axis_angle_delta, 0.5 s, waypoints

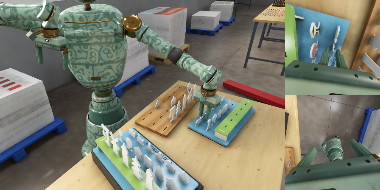R 438 -105 312, 2 -16 -99, -28 -95 15, 110. L 492 573 41, 0 -1 -100, -72 -69 1, 22. Base. Camera 1254 264 627, -86 1 -52, 3 100 -3

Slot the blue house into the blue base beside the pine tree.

right position: 0.0 0.0 0.0
left position: -1.9 -0.1 6.1; rotation: 0.07 -0.04 1.00 1.0
base: 0.0 0.0 0.0
